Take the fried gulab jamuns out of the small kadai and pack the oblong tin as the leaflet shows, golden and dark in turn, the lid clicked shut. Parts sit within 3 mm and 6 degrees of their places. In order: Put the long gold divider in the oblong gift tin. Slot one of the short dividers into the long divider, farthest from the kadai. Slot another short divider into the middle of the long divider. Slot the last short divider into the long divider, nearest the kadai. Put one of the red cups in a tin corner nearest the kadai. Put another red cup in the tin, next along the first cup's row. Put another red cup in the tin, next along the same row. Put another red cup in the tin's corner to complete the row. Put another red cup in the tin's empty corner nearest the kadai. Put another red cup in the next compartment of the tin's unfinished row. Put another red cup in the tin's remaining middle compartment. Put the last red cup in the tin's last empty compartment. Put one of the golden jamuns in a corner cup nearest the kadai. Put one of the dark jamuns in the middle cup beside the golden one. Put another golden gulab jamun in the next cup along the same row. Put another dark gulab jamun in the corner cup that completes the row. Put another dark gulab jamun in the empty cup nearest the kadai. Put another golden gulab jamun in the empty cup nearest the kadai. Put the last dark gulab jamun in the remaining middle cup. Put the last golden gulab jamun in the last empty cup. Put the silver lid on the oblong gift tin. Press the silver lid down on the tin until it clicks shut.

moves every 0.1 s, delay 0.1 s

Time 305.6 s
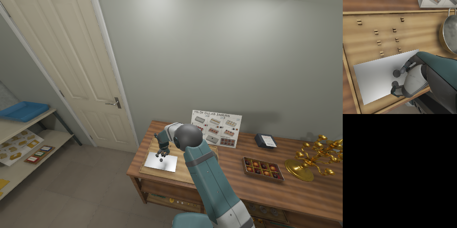C539 R481702368444580477574560530012t517527619i517567607m506540564e519579313

Rt500498503
Rt500498502
Rt499498502
hold
R499504501
R498512502
R498518502t500499500
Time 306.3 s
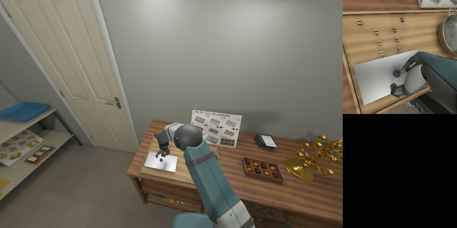C539 R481702368444580477574560530014t516524622i517567607m506540564e518579314

R499519502
R500517500t500499500
R500513500
R499510499
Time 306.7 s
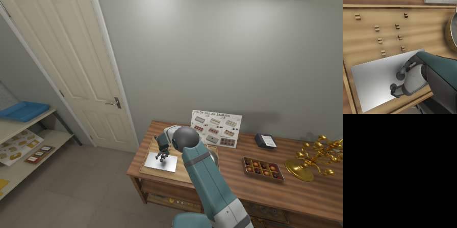C539 R481710369444580477574560530015t516523622i517567607m506540564e517585316

R496508498500499500500
R495508498
R496506499
R499503500t500499500
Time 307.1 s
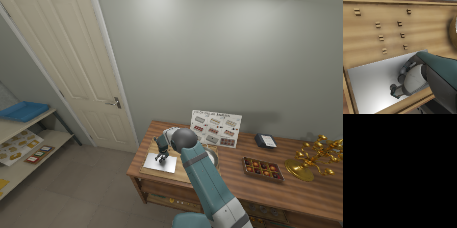C539 R480713368445580476574560531016t516522622i518566607m506540564e516588317

Rt500501500
hold
Rt500501500
Rt500499500
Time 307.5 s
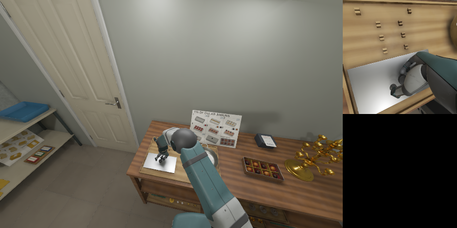C539 R479714369445580477574560531015t516523622i518565607m506540564e516588317

Rt500494500
Rt500509499
Rt501526496
Rt501525496
Rt502520496
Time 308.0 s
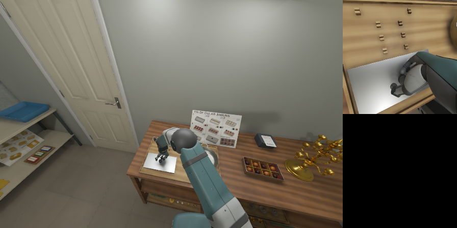C539 R479714369445580477574560531008t516530621i518565607m506540564e516588317

Rt502512497
Rt503512496
hold
Rt502506497
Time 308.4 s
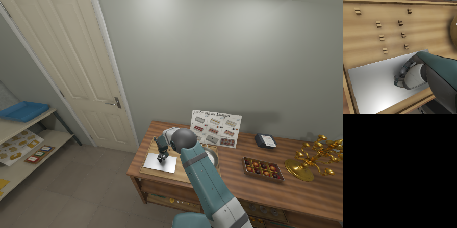C539 R479713369445580477574560531000t519547618i518566607m506540564e516588317

Rt501502499
Rt500498500
hold
R500502499
R500501499t495498503
R500499499t498497503
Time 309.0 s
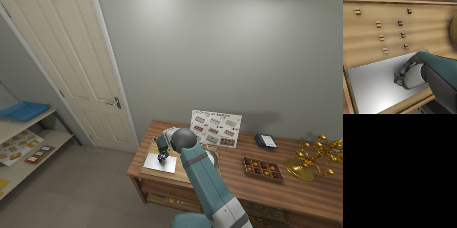C539 R479713368445580477574560531000t522550616i518565606m506540564e516588317

R500496499t500497503
R500491500t500497502
R500485500
R500481500t496499501
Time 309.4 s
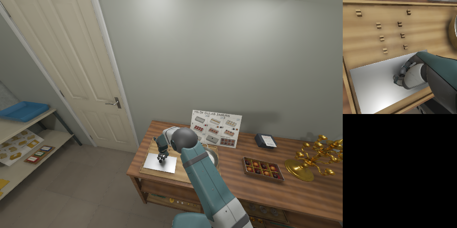C539 R479711368445580477574560531000t521547620i517566607m506540564e516586316

R500479500t496499501
R500480500
R500484500t498499501
hold
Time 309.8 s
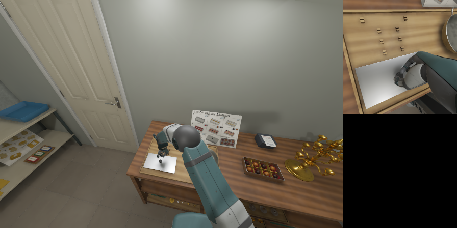C539 R479703368444580477574560531000t517546621i517567607m506540564e517581314

R501498500
hold
hold
Rt500499501
R500498500
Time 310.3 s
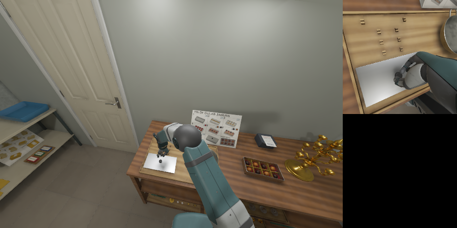C539 R479701368445580477574560531000t516545622i517567607m506540564e518579313

R503488500
R509478499
R523475496500499500500
R538479493
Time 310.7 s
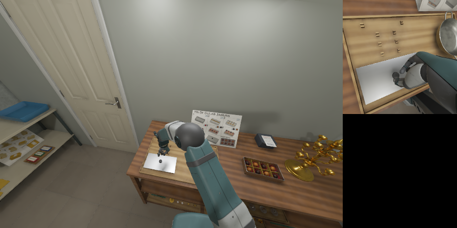C539 R482695368445580477574560531000t516544623i517567607m506540564e519576312

R552487492
R560495491500500500500
R567499489
R569499488500501500500
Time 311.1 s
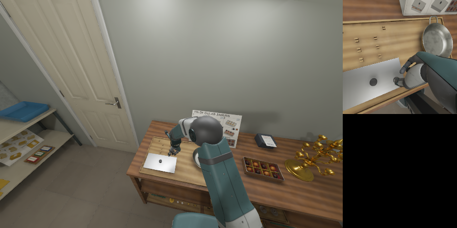C539 R504691364445580477573560532000t516544623i517567607m506540564e530566309

R570500488500502500500
R571500488500503500500
R571500488499504500500
R570500488500504500500
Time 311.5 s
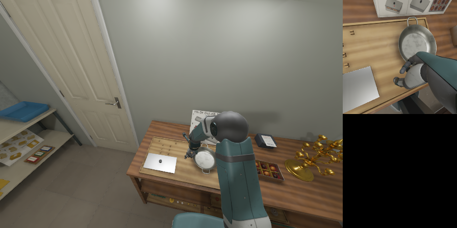C539 R534691359444580479574560529000t516544623i517567607m506540564e546560307

R570501488500504500500
R570500489500505500500
R571500489500505500500
R571500489500505500500
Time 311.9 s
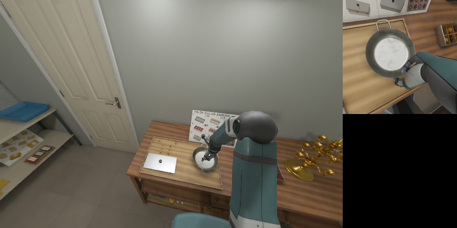C539 R564691355443580483576560524000t516544623i517567607m506540564e562558305

R571501488500505500500
R571501489500504500500
R571500489500504500500
R571500489500503500500
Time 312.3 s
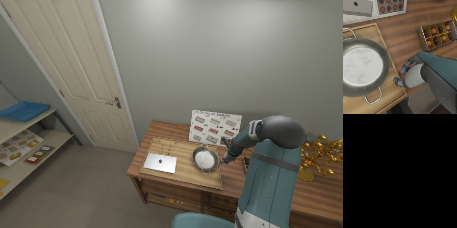C539 R594691350442580486578560519000t516544623i517567607m506540564e578560302

R571500489500502500500
R571500490
R570501490
R570501489
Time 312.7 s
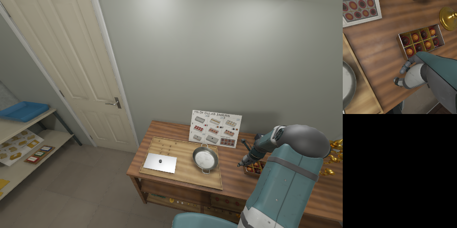C539 R624691345441580488578560516000t516544623i517567607m506540564e593565298

R567501490
R561502491501499499500
R553505492501498499500
R545507493
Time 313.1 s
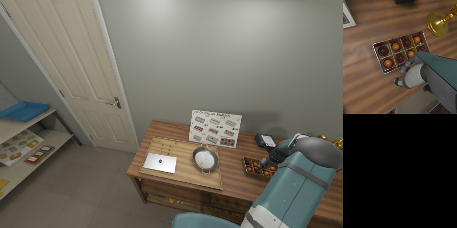C539 R651691341442580487578560517000t516544623i517567607m506540564e606574295

R536509495500498500500
R527509496
R514506498
hold
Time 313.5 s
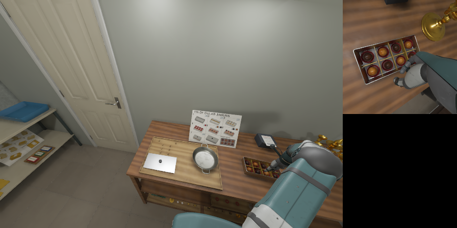C539 R665695339442580486578560519000t516544623i517567607m506540564e615585293

R500500500
hold
R498500501
R486499503
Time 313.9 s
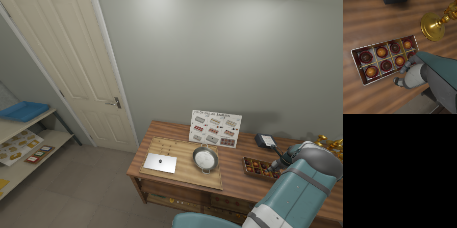C539 R665695338442580486578560519000t516544623i517567607m506540564e615586293

R471498505500501499500
R456498506500502499500
R445499507500503500500
R437499509
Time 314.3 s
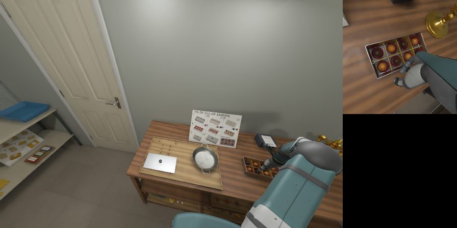C539 R651695341442581488579559518000t516544623i517567607m506540564e610579295

R433499510500502500500
R431500510
R430500510
R430500511499499501500
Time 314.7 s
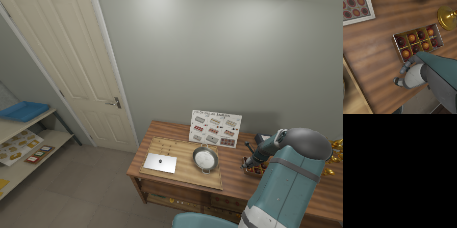C539 R623695345442581490579559516000t516544623i517567607m506540564e597568298

R430500511499498501500
R430500511499497500500
R430499510500497500500
R430499511500496500500
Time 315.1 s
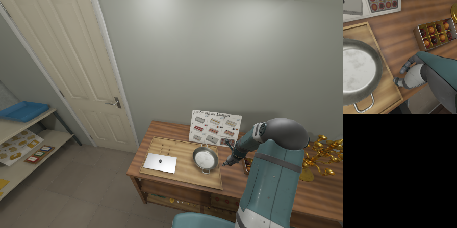C539 R593695349442580487578560519000t516544623i517567607m506540564e582563302

R430500511500495500500
R430500512500495500500
R430500511499495500500
R430500512499495500500
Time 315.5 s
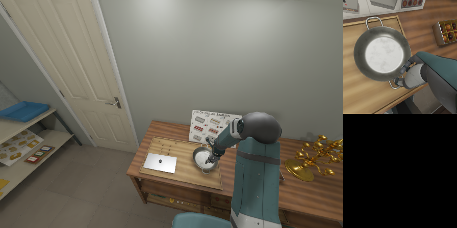C539 R563695353443580483577560524000t516544623i517567607m506540564e566560306

R430500512500495500500
R430500512500496500500
R430500512500496500500
R430500512500496500500
